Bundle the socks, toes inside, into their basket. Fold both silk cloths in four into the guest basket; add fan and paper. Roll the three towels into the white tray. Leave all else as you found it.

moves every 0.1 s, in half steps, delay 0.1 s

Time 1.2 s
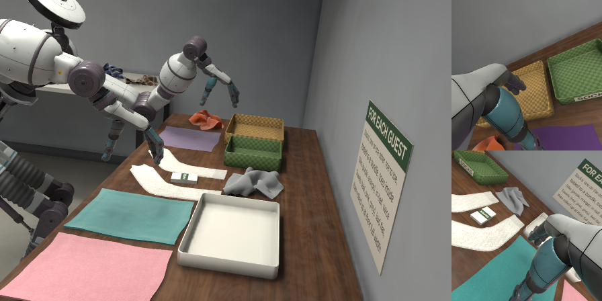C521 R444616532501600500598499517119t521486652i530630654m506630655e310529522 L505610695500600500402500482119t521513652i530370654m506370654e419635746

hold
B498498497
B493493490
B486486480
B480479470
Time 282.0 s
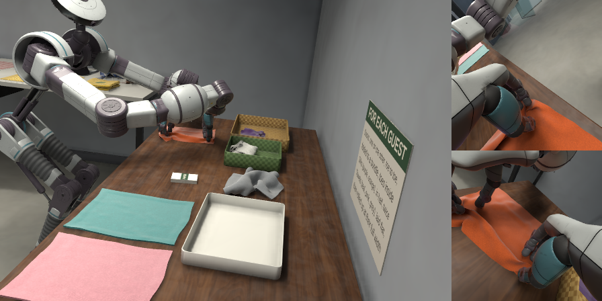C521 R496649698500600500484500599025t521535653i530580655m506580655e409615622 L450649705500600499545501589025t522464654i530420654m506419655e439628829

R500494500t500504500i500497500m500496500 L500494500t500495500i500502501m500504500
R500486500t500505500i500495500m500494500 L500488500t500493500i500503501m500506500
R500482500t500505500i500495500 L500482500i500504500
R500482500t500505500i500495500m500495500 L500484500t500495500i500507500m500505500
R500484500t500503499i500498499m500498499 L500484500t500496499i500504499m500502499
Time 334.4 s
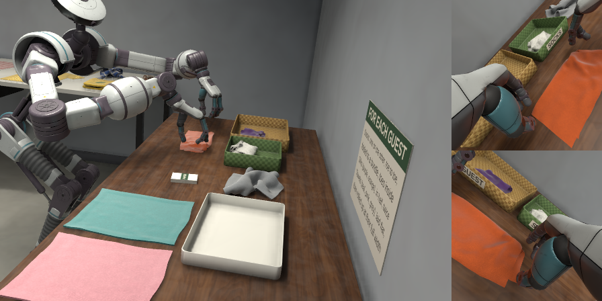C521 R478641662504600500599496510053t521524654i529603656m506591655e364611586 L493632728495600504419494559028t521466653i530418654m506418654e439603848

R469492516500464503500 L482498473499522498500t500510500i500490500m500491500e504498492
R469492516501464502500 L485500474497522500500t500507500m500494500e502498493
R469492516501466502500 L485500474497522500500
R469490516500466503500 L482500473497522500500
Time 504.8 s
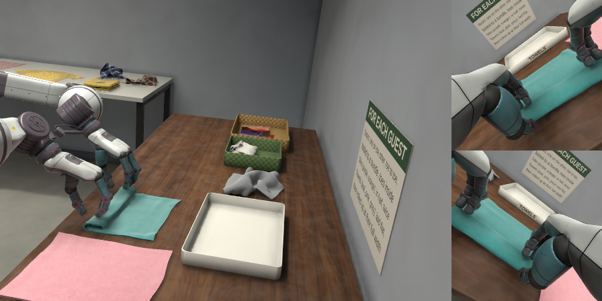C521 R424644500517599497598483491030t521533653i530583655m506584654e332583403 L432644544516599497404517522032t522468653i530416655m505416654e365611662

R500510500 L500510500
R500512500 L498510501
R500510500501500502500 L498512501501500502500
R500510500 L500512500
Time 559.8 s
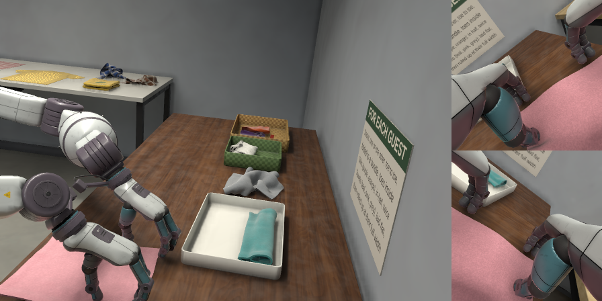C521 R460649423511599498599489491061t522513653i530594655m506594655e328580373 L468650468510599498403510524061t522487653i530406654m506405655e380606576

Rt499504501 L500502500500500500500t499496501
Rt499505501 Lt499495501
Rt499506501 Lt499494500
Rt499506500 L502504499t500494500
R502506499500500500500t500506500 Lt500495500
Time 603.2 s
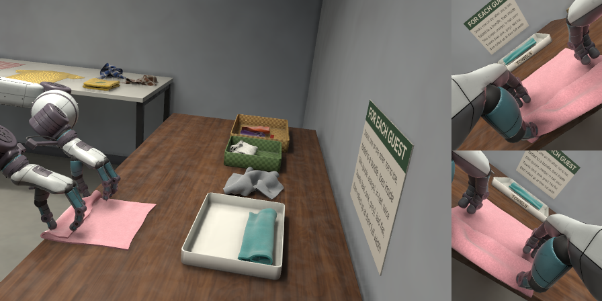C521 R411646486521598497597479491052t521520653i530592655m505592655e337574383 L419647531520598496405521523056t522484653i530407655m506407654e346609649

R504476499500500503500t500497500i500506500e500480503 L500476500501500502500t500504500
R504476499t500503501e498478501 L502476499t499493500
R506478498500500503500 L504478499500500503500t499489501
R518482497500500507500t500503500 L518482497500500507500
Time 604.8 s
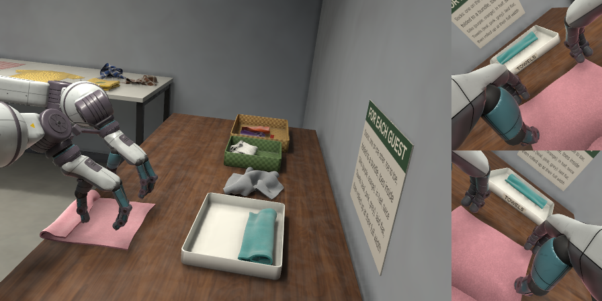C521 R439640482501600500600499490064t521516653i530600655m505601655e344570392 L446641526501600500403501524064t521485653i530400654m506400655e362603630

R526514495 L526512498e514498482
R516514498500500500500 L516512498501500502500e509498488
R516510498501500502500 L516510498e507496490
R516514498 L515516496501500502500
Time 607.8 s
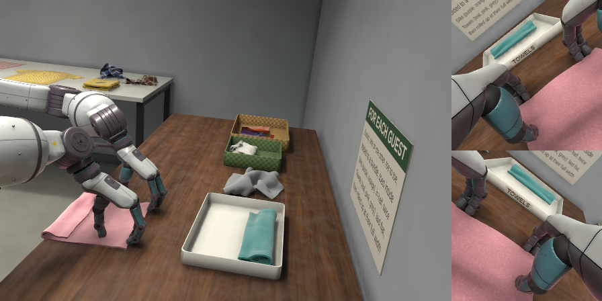C521 R445650483497600500600503490055t521520653i530596655m506595654e348575397 L451651528497600501403497524055t521480653i530404655m506405654e362607629

Rt500504500m500497500
Rt500504500i500496500 Lt500499500i500501500
Rt501516498i500488498m500494499 Lt501489498i500508499m500504499
Rt502526494i500482496m500491498 Lt502478495i500514497m500508498
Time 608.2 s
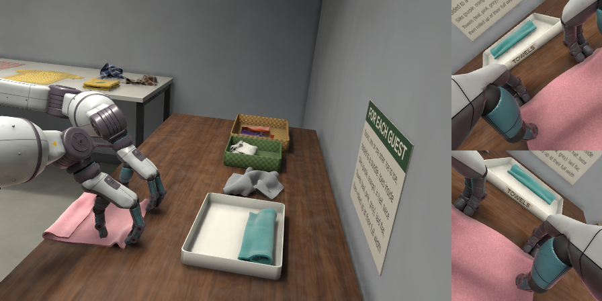C521 R445650483497600500600503490044t521526653i530589655m506591654e348575397 L451651528497600501403497524048t521477653i530408654m506409654e362607629

Rt502520496i500486497 Lt502476495i500516497m500509498
Rt500507498i500495499m500495499 Lt501486497i500509498
Rt499496502i500501501m500497501 Lt499499501i500502501
Rt499493502i500503501 Lt499506503i500498502m500502501
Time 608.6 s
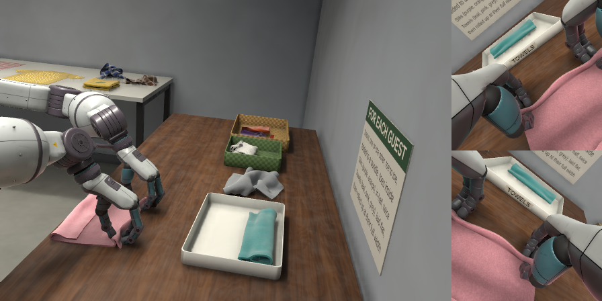C521 R445651483497600500599503490016t523544649i530576652m506583652e348575397 L451652528497600501403497524015t523456649i530422652m506418652e362607629

Rt499493502i500502501 Lt499507503i500497502
Lt499506502i500498501m500502501
Rt500496501i500501501
Rt500496501i500501501 Lm500502501
Lt500503501
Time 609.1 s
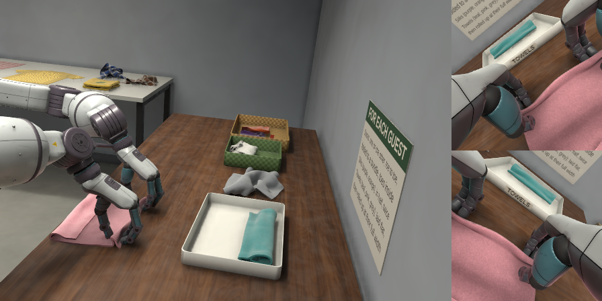C521 R445651483497600500599503490024t522536652i530579654m506581654e348575397 L451651528497600501403497524022t522462652i530420654m506420654e362607629

Rt500501500i500498500m500499500 Lt500499500i500502500m500502500
Rt500506499i500495499m500497500 Lt500494499i500505499m500503499
Rt501510498i500494498m500496499 Lt501491498i500507499m500504499
Ri500495498 Lt501491498i500506499m500504499
Rt501507499i500496499m500497499 Li500505499m500503499
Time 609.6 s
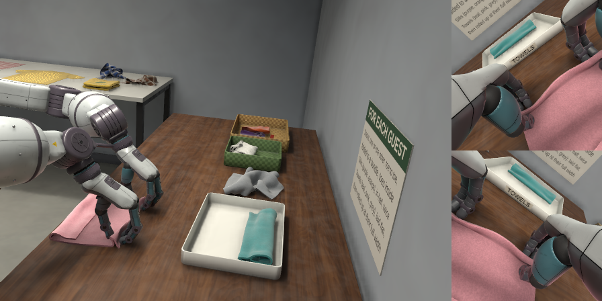C521 R445651483497600500599503490014t522542651i530574653m506578653e348575397 L451651528497600501403497524012t522457651i530425653m506424653e362607629

Rm500498500 Lt500495499m500503499
Li500503499
Rt500502500i500498500m500498500 Lm500502500
Rt500503500i500497500m500498500 Lt500496499i500503499m500502500
Rm500498500 Lm500502500
Rt500504499i500497500m500498500 Li500504500m500502500
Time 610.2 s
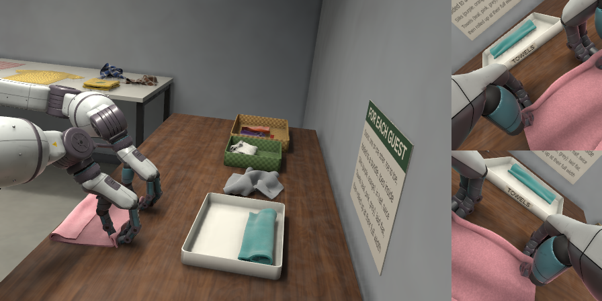C521 R445651483497600500599503490006t523546651i530571653m506574653e348575397 L451651528497600501403497524005t523453651i530428653m506427653e362607629

Ri500496499m500497500 Lt500496499m500502500
Rt500505499
Ri500496499 Lt500495499i500504499m500503500
Ri500495499m500498500 Lt500494499
Rt500505499 Li500505499
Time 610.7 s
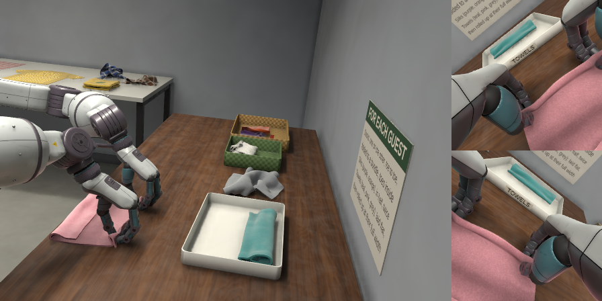C521 R445651483497600500599503490004t523547651i530571653m506572653e348575397 L451651528497600501403497524004t523453651i530429653m506429654e362607629

Rt500506499m500498500 Lm500503499
Rt500506498i500494498m500498499 Lt500493498i499506498
Rt500507498m500497499 Lm500504499
hold
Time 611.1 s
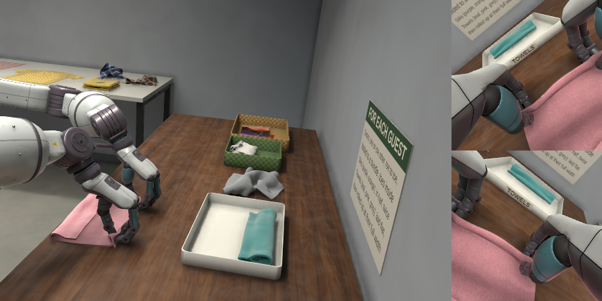C521 R445651483497600500599503490003t523547651i530570653m506570653e348575397 L451651528497600501403497524003t522453651i529429654m506430654e362607629

R500498500 L500500500i500506498
R500494500 L500494500
R500488500500500497500e499490498 L498488501499500498500t500492498
R498486501e498488497 L498484501
R498484501e498490497 L498484501499500498500
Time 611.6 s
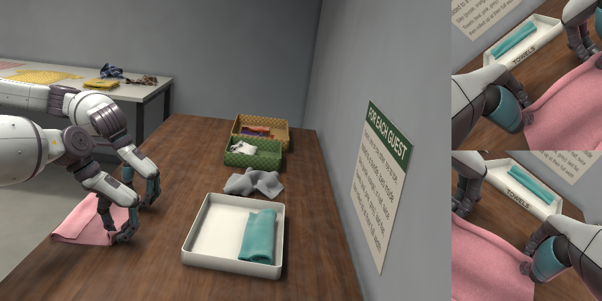C521 R445649483498600500600502490002t523547652i530570653m506570653e348574396 L451650528498600500403498524003t522453652i530429654m506430654e362606629

R497484500499500498500e499492498 L499484498500500497500i500507498
R500484500e497488500 L499486498500500497500
R500484500500500497500 L499484498
R500480500499500496500 L500478500498500497500m500504499
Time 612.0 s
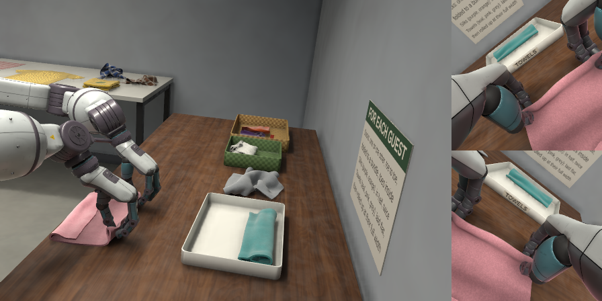C521 R445645483499600500600501490002t523547652i530570653m506570653e347572396 L451646528499600500403499524003t522453652i530429654m506430654e362604630

R500476500499500496500 L500478500499500496500
R503464500498500494500 L503466500500500493500t500492498
R504462499498500494500 L503462500
R502464499498500494500 L503462500498500494500t500491498i500508498
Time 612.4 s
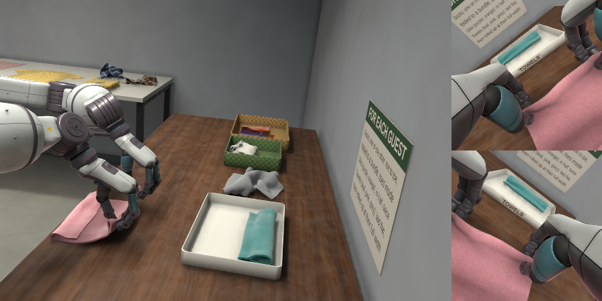C521 R446639483503600499599497490002t523547651i530570653m506570653e346569395 L451640528503600500403503524003t522453652i530429654m506431655e361603630

R503464500501500494500e496478498 L504462499498500494500t500491497m501504498
R503464500501500494500e496476498 L504464499500500493500
R503462500500500493500e496482498 L503462498500500493500t500490497i499509497m500505498e504482505
R504462499498500494500e497484500 L504462499m500505498
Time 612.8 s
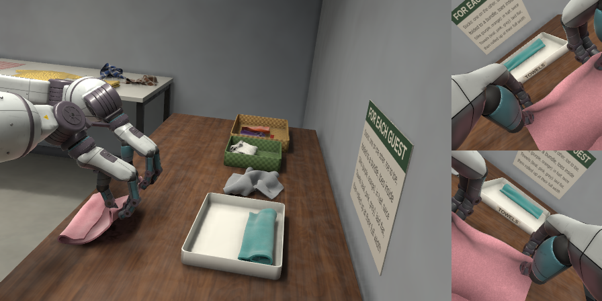C521 R446632483507600499599492490002t523548651i530570653m506570653e345566395 L452633527508600499403508524002t523453652i530430655m506431655e362600631

R512452499498500494500 L512452499499500496500
R514446499499500496500 L518446497498500494500
R513450497499500496500 L518450497500500493500
R515446496500500493500 L520446497500500493500
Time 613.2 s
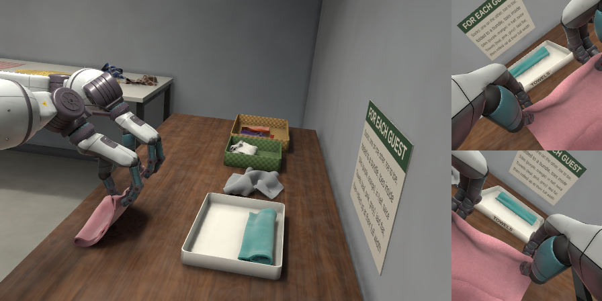C521 R449622483511599498599489490002t523548651i530570653m506570653e345562395 L455622527511599498404511524002t522453652i530429655m506431655e363595630

R513446497500500493500i499493498e495472504 L518446497498500494500
R513446497500500493500 L518446497498500494500
R514444499498500494500 L518446497500500493500
R513448497498500494500t500507498i500493498 L518444497500500493500
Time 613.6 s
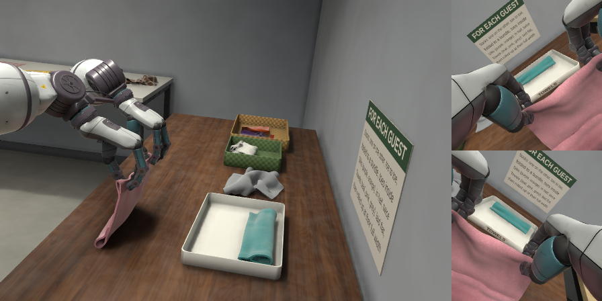C521 R452611482516599497598484490002t522547651i529570654m506570653e344557396 L459611526516599497404516524002t522453652i530429655m506431655e365592628

R515446496498500494500 L518448497501500494500
R518448497499500496500e498476507 L520450497499500496500
R523452497499500496500m500498500e501478512 L525452496499500496500e512476486
R528456497i500493498e501482512 L526456495499500496500
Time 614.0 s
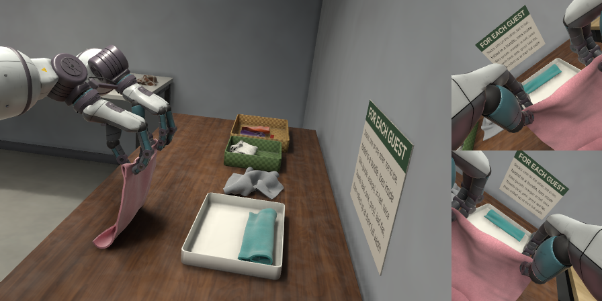C521 R456600481519598496598481491002t522547652i530570654m506570653e344553397 L463601525519598497405519524002t522453652i530429655m506431655e367588625

R528458497500500497500t500508498e501482512 L529454495499500496500
R529458495500500497500i500492498m500497499 L528460494
R529456495499500496500 L529456495499500496500
R529456495499500496500t500509497 L528458494
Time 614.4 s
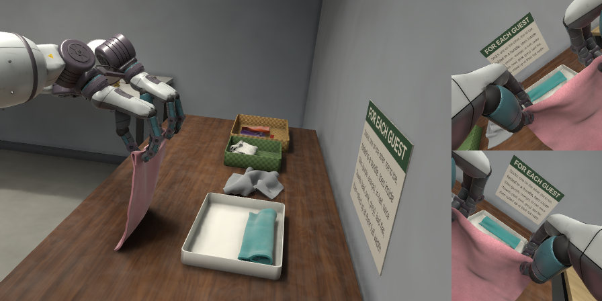C521 R461592481521598496597479491002t522547652i530570654m506569654e345550399 L468593524520598496405521524002t522453652i530429655m506431655e369585622

R528458494499500496500i499492497m500497499 L528458497499500496500
R528458497499500496500 L528456497499500496500e510472480
R528456497 L528456497
R531462494499500496500 L532462496499500496500
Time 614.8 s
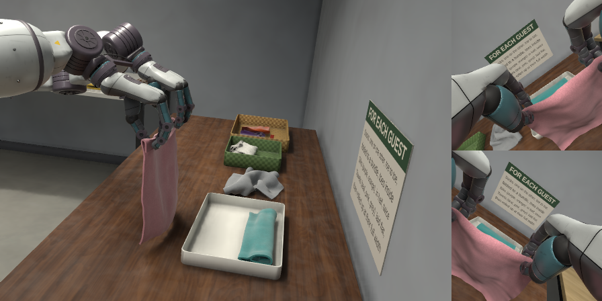C521 R468582480523597496597477491001t522547652i529569654m506568654e346547404 L475583523523597496406523524002t522452652i530429655m506431655e372579616

R535478493 L535478493
R541490494500500497500e511498521 L541490491499500496500
R545492493500500497500e510496523 L544492492
R542490493499500496500 L544492494499498496500
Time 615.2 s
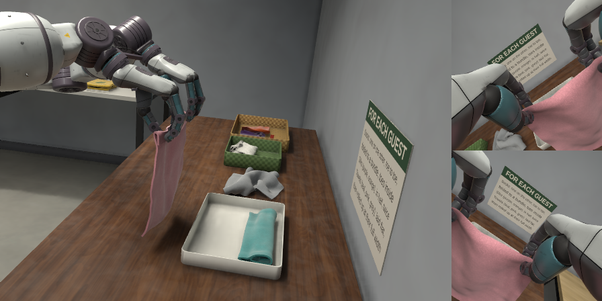C521 R476579478524597496596475491001t522547652i529569654m506568654e349546408 L483580522524597495406525523002t522452652i530429655m506431655e374577610

R541490494499500496500 L541490494
R540490492 L541488494499500496500
R542490493499500496500 L540488492
R541494494499500496500 L541494494501500494500
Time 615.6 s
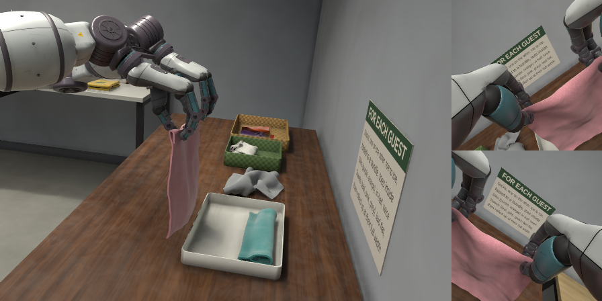C521 R483577477526597495596474491001t522547652i529569654m506568654e351547412 L491578521526596495406526523002t522452652i530429655m506431655e376576605

R540500492 L540500492e510492470
R538504494499500496500 L539506495e506490475
R538506494 L538504494499500496500
R538506494499500496500 L539506495
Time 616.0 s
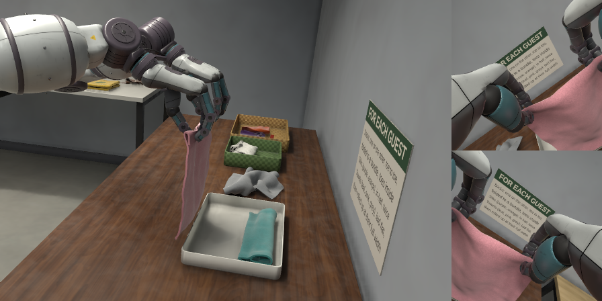C521 R491577475528596495596472491001t522547652i529569654m506568654e354549418 L499578519527596496407528523002t522452652i530429655m506431655e378574599

R539504495e513506530 L540504492499500496500
R538504494499500496500e513504530 L538504494
R538504494 L537504492499500496500
R529504495 L529504495
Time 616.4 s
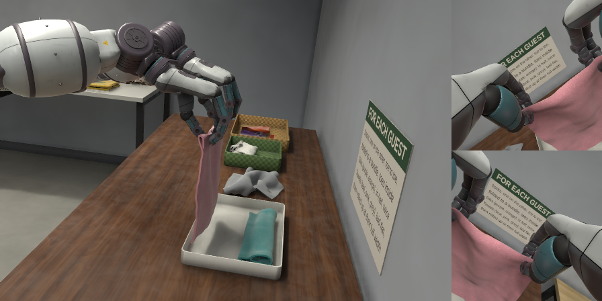C521 R500578474530595495595470491001t522547652i529569654m506568654e358551426 L508579518529595495407530523002t522452652i530429655m506431655e380573590

R516502498 L516502498
R504500499
hold
hold
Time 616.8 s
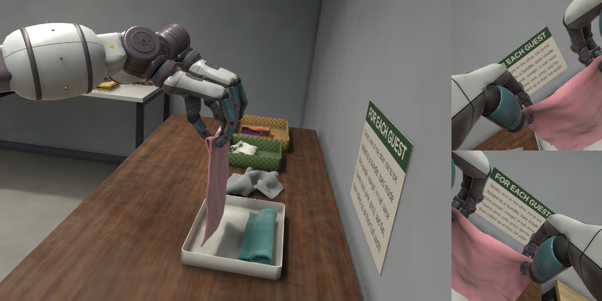C521 R502579473530595495595470491001t522547652i529569654m506568654e359552428 L510579517530595495408531523002t522452652i530429655m506431655e380573588

hold
hold
hold
hold
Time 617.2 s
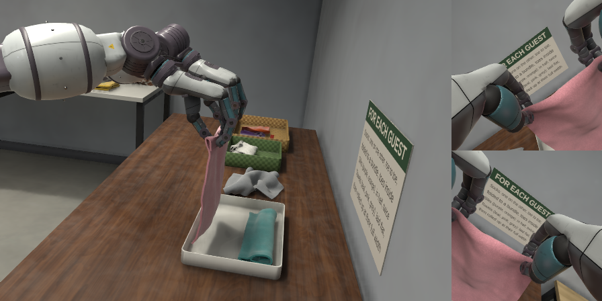C521 R502579473530595495595469491001t522547652i529570654m506568654e359552427 L510579518530595495408531523002t522452652i530429655m506431655e380573589

hold
hold
hold
hold
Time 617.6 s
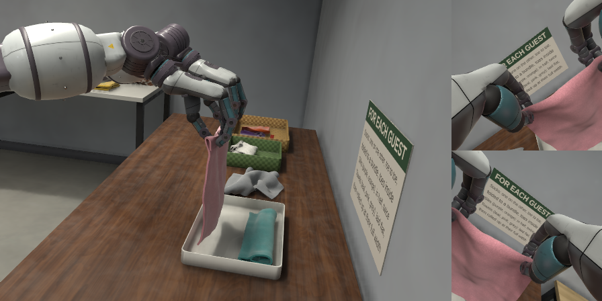C521 R502578473530595495595469491001t522547652i529570654m506568654e359552427 L510579518530595495408531523002t522452652i530429655m506431655e380573589

hold
hold
hold
hold
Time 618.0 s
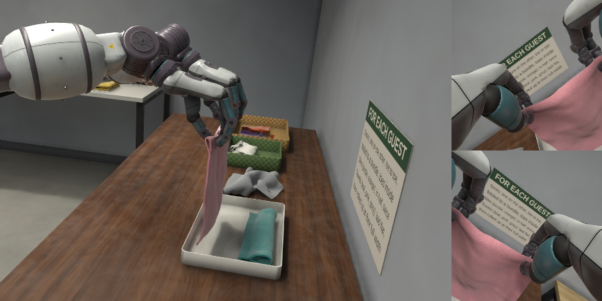C521 R502578473530595495595469491001t522547652i529570654m506568654e359552427 L510579518530595495408531523002t522452652i530429655m506431655e380573589

hold
R500510500 L500510500
R500520500 L500520500
R500528500 L500528500
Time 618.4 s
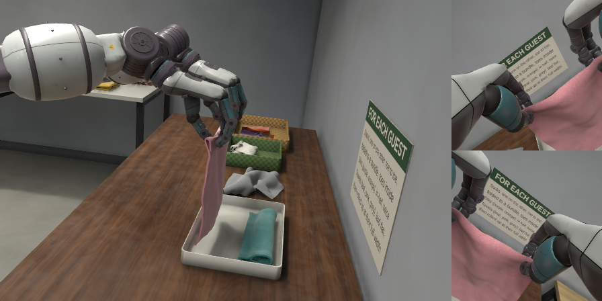C521 R502579473530595495595469491001t522547652i529570654m506568654e359552427 L510580518530595495408531523002t522452652i530429655m506431655e380573589

R502528499 L502528499
R502528499 L500530500
R500528500 L500528500
R498528501 L500526500
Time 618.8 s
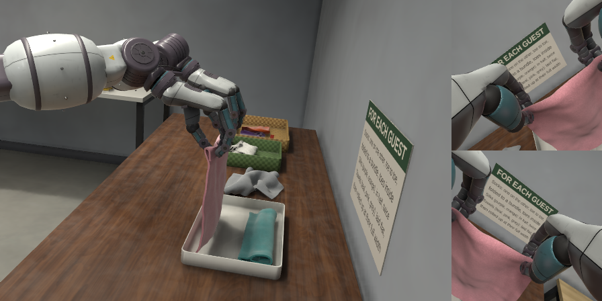C521 R502585473530595495595469491001t522547652i529570654m506568654e359555426 L510586518530595495408531523002t522452652i530429655m506431655e380577590

R496524501e497506490 L497524500
R480518503e492498476 L478518501
R459508506e485488461 L459510506
R446502509e482488453 L447502510
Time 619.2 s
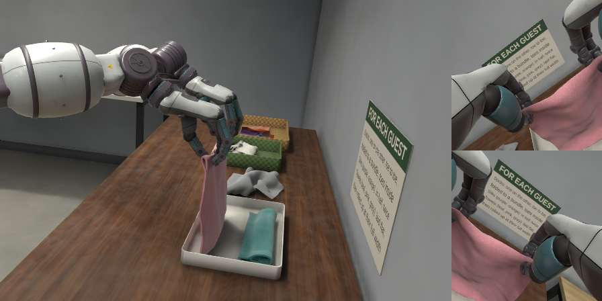C521 R499590474530595494595469491001t522547652i529570654m506568654e357556421 L506591518531595495408531523002t522452652i530429655m506431655e379581595

R444500510e482492456 L444504510
R448506507e482492461 L447506510
R450510508e481492462 L449510509e487508545
R452512506500500500500e482494463 L452510509
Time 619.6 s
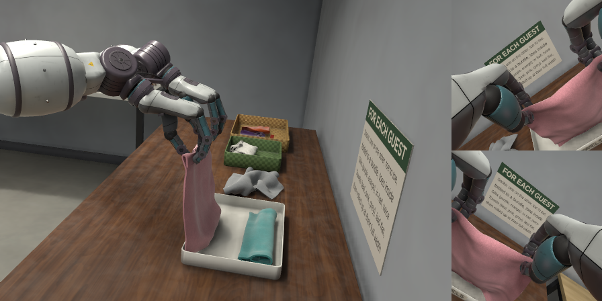C521 R489591476531595494595469491001t522547652i529570654m506568654e354555414 L496592520531595495408532523002t522452652i530429655m506431655e377583603

R449514509e480494465 L450514508500500500500
R449518509500500500500 L450520508
R450520508500500500500i500491497 L452520509500500500500
R453520508 L453518508499500498500
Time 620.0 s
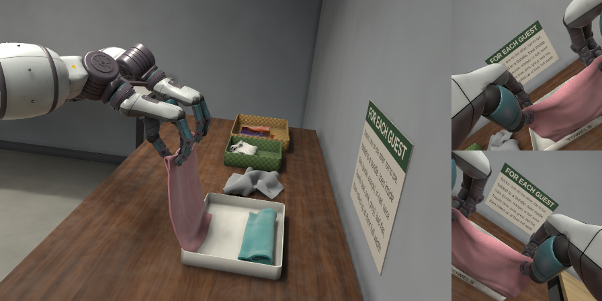C521 R477594478532594494594467491001t522547652i529570654m506568654e349554405 L485595522532595495408532523002t522452652i530429655m506431655e372587614

R452520506500500500500 L452520509
R452518509500500497500e485500474 L450520508e481510537
R453518508 L452520509500500500500
R454526510 L455524507
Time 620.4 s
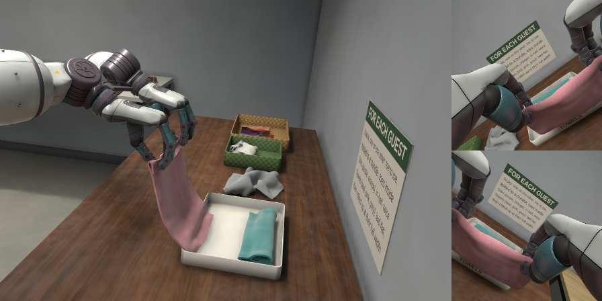C521 R468598479534594494593465491001t522547652i529569655m506568654e346555399 L475599523533594494409534522002t522452652i530429655m506431655e368590622

R458534507 L459534506
R461540505 L462540506
R462538506e492506486 L462538506
R460538508 L460536508e481514527
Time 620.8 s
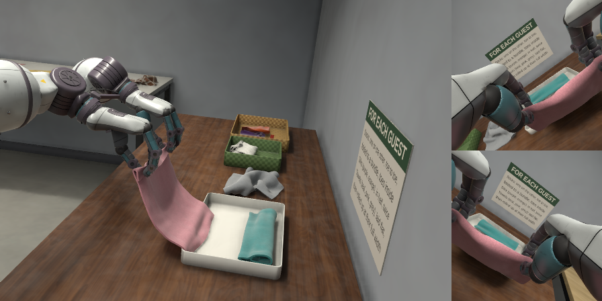C521 R459605481534594494594466491001t522547652i529569655m506568654e344557395 L467606525534594494409534522002t522452652i530429655m506431655e365594628

R459534509 L459536509e479512529
R459532506 L459532506e481508525
R458542504 L459540506
R461538505 L461538505
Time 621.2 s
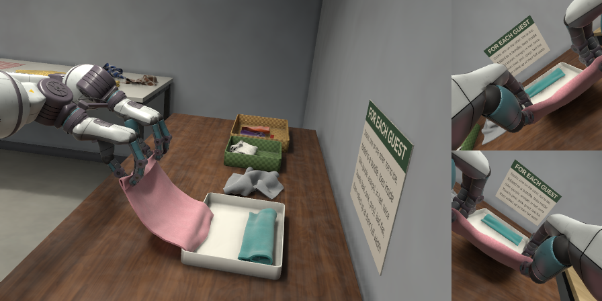C521 R451613482534594494593466491001t522547652i529569655m506568654e342559392 L458613526534594494409534522002t522452652i530429655m506431655e361597634

R460536508 L462538506
R459536509 L460538508
R460536508 L459536506
R464536505 L462536506
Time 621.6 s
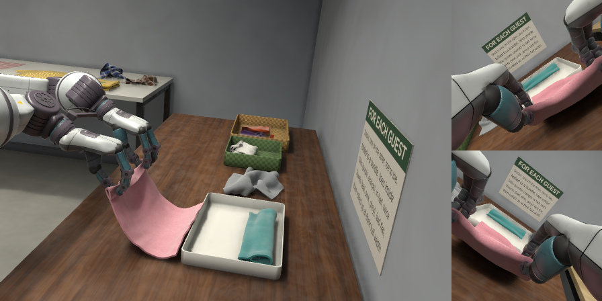C521 R443620484534594494594466491001t522547652i529569655m506568654e341563389 L450621528534594494409534522002t522452652i530429655m506431655e357601638

R466534506 L466534506
R466536506500500503500e498510494 L468534507e483506518
R466534506e499506498 L466534506501500504500
R466532506500500503500 L466534506
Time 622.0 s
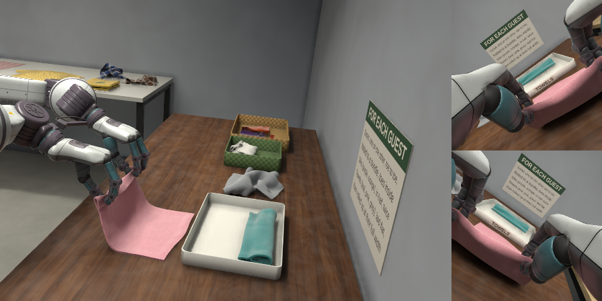C521 R436627485533594494594467491001t522547652i529569655m506568654e341566388 L443628529533594495408533522002t522452652i530429655m506431655e353603642

R466534506501500504500 L466534506
R466536506 L466538506
R468534507 L468532504500500503500
R466532506500500503500e499512496 L466534506501500504500
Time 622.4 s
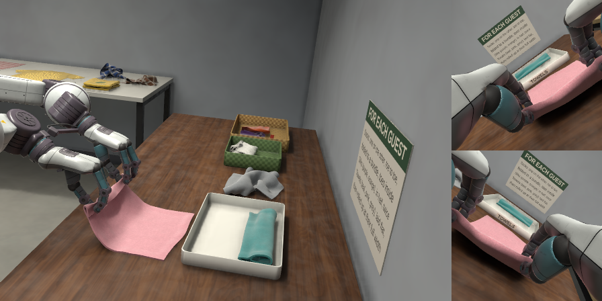C521 R429634486531595495594468491001t522547652i529569655m506568654e340570387 L436635530531595494408532522002t522452652i530429655m506431655e349606645

R466532506e499510496 L466532506
R469526506501500504500e498508494 L469528506502500503500
R471518505e498506497 L472516506
R471518505501500504500t501510497e499506498 L471516505501500504500
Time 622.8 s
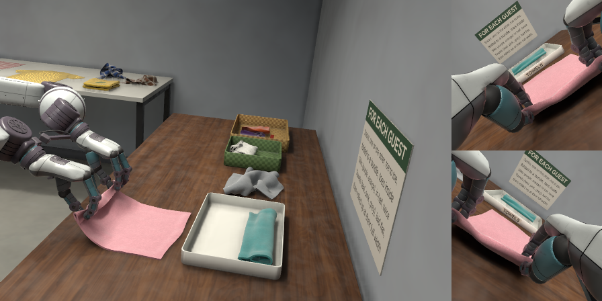C521 R422640487529595495595470491001t522547652i529569655m506568654e340572386 L430640531530595495407530523002t522452652i530429655m506431655e347608647

R471516505501500504500e499506498 L471516505499500506500
R471516505e499506498 L472518503
R472514503501500504500 L474516505501500504500
R474516505 L471514505
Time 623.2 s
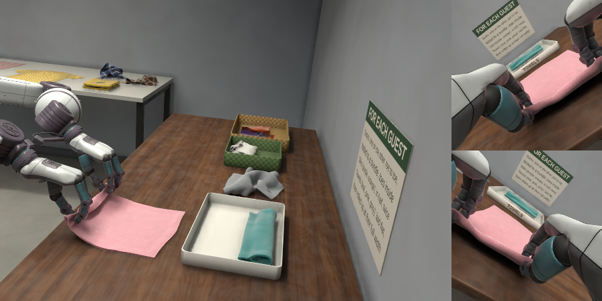C521 R416643488527596496596473491001t522547652i529569655m506568654e339573385 L424644532527596495406527523002t522452652i530429655m506431655e345609649

R474516505499500506500 L471514505501500504500
R472510506 L472510503501502504500
R474504505501500504500m500497499 L475506504501500504500
R475504504e498496497 L475504504501500504500
